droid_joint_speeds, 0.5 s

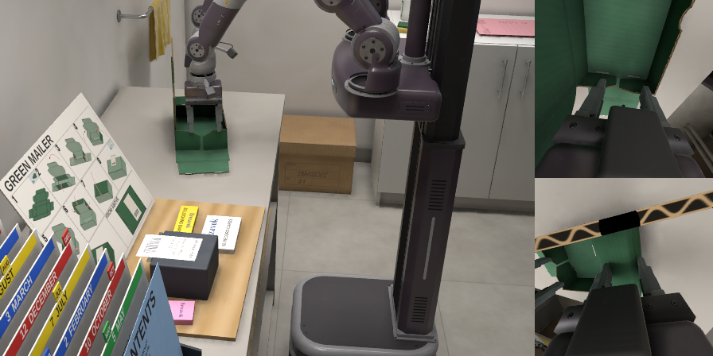R joints -4 42 27 74 31 35 -32, 531 -90 77, 7 30 -95, 20 -94 -28, 48. L joints -10 41 22 86 3 33 -72, 480 106 71, -2 -2 -100, -99 -17 3, 62. Torso joints 762. Base. Camera 205 1858 881, 5 -88 -48, -100 -7 2

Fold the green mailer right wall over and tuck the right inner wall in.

[-0.17, -0.15, 0.16, 0.22, -0.07, -0.68, 0.11, 0.52, 0.00, 0.00, 0.00, 0.00, 0.00, 0.00, 0.00, 0.34, 0.000, 0.000, 0.000, 0.000]
